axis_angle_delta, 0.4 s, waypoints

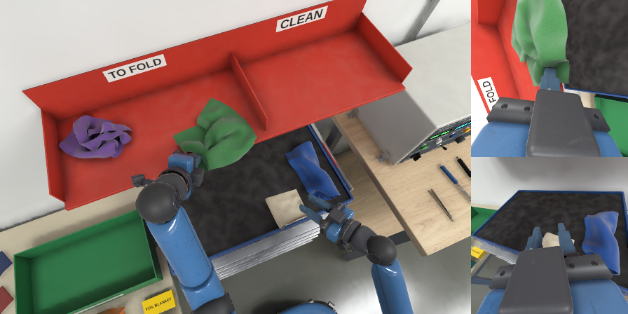R 549 -124 158, 86 40 -31, 42 -91 0, 34. L 724 152 347, 62 -40 -68, -57 37 -73, 0. Base. Camera 390 156 991, 42 -14 -90, -37 -93 -2

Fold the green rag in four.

right position: 0.1 0.0 -0.1
left position: -0.3 0.1 -0.3; rotation: 0.11 0.23 -0.97 2.1; gripper: 0.2
base: 0.0 0.0 0.0
